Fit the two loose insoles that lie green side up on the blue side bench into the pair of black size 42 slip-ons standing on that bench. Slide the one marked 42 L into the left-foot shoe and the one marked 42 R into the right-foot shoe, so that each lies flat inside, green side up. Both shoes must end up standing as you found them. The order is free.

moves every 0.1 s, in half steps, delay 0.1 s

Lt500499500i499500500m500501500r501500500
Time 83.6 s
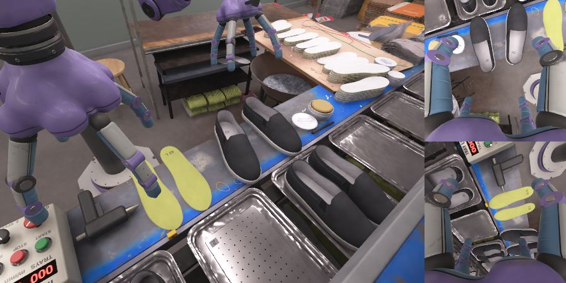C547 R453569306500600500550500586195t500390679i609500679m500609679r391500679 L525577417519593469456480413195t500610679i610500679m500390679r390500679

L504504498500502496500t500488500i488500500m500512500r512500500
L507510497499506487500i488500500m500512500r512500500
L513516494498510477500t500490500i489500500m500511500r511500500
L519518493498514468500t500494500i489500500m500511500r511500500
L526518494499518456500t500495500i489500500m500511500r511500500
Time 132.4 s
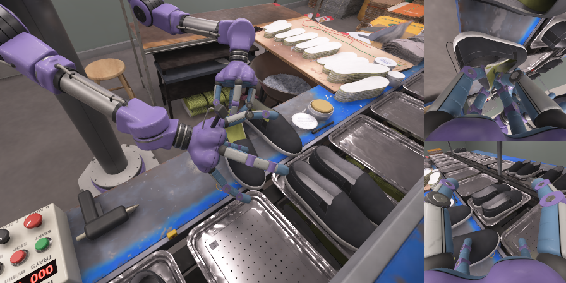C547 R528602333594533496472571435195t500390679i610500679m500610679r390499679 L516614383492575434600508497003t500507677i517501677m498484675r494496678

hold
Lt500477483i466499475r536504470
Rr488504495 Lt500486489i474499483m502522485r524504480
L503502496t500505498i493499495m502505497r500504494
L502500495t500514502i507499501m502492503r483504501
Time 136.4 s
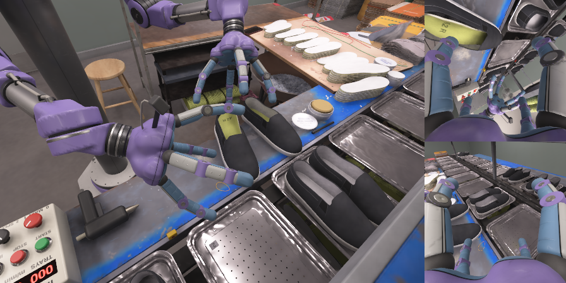C547 R501582311594534499474570433195t500390679i610500679m500610679r389501679 L516588374505566425600502509195t500609679i610500679m500390679r390500679

R469480466501502502500 L505500464493492494500
R483490484 L503502483
L502500495
hold
hold
L498518501
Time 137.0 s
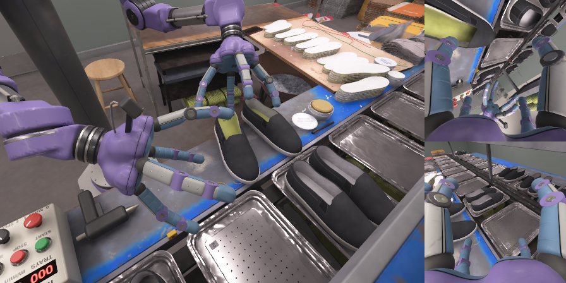C547 R497579307594534498473570434195t500390679i610500679m500610679r389500679 L517588369509563423599500512195t500609679i610500679m500390679r390500679

L496534502498502501500
L495546504
L497546504500502500500
L497542504
L498534505
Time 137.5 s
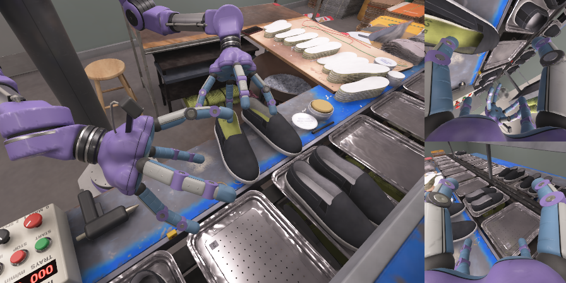C547 R497579307594534498473570434195t500390679i610500679m500610679r389500679 L516597369508563423599500510195t500609679i610500679m500390679r390500679

L496530506
L498526505
L500524504
L500522504
L499528503
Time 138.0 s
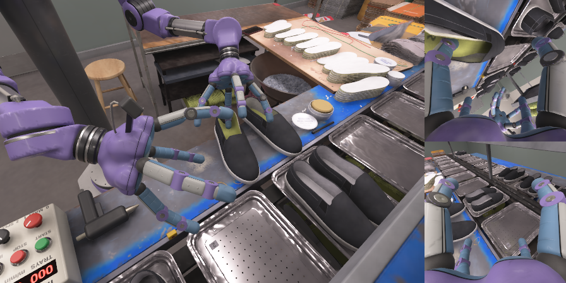C547 R497579307594534498473570434195t500390679i610500679m500610679r389500679 L516604371508563423599500511195t500609679i609499679m500390679r390500679

L498528501
L498524501i502502499
L499518503
L499512503i500501500
hold
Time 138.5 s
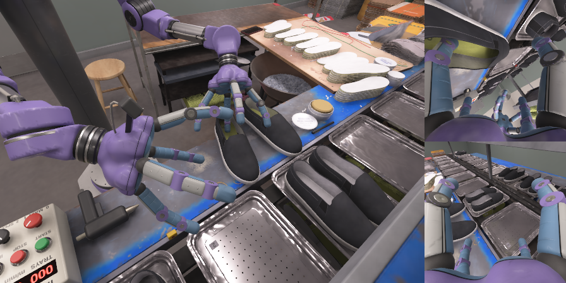C547 R497579307594534498473570434195t500390679i610500679m500610679r389500679 L515610371508563423599500511195t500609679i610500679m500390679r390500679

Li501500500
hold
L500498500i502500499
L501484497
L502464499i502500499
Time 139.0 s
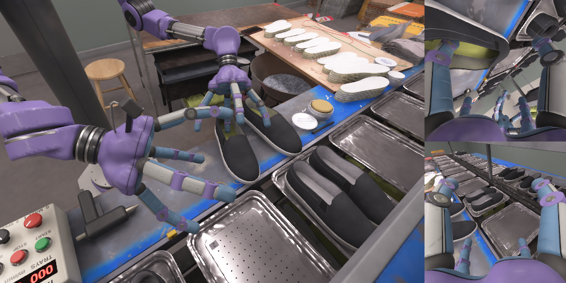C547 R497579307594534498473570434195t500390679i610500679m500610679r389500679 L515609372508563423599500511195t500609679i610500679m500390679r390500679

L502444499
L501434502i500500501
L501428506
L499426516497500499500i499500500
L496430539496500500500
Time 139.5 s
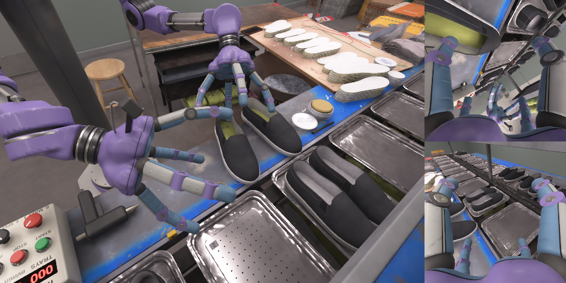C547 R497579307594534498473570434195t500390679i610500679m500610679r389500679 L516593373509563423599500511195t500609679i611500679m500390679r390500679

L491436562496498500500
L491442570496498500500
L491450566494498501500
L494462554
L496474537496500502500
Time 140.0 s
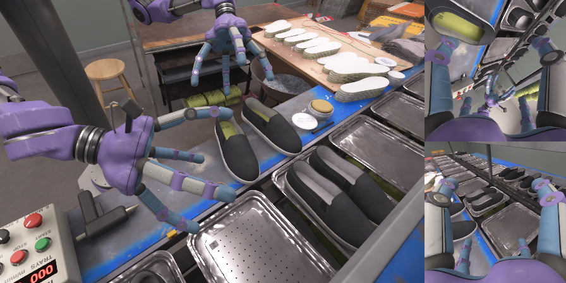C547 R497579307594534498473570434195t500390679i610500679m500610679r389500679 L513577390511560420599500514195t500609679i610500679m500390679r390500679

L499488516
L500498504
hold
hold
hold
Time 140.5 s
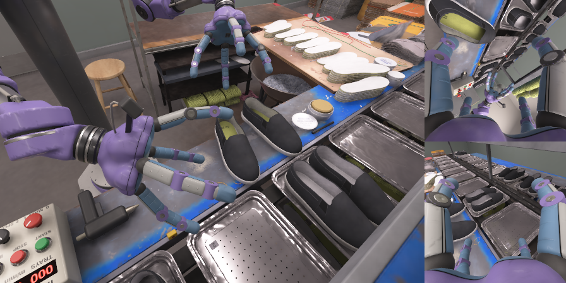C547 R497579307594534498473570434195t500390679i610500679m500610679r389500679 L513575392511559420599501514195t500609679i610500679m500390679r390500679

hold
hold
hold
hold
hold
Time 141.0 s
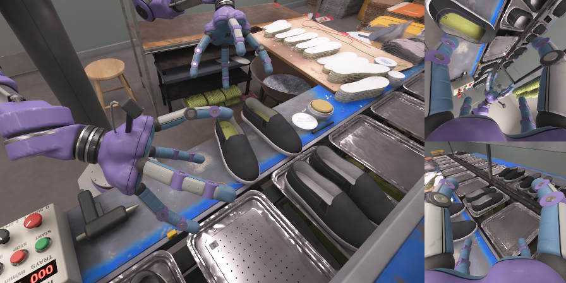C547 R497579307594534498473570434195t500390679i610500679m500610679r389500679 L513575392511559420599501514195t500609679i610500679m500390679r390500679

done
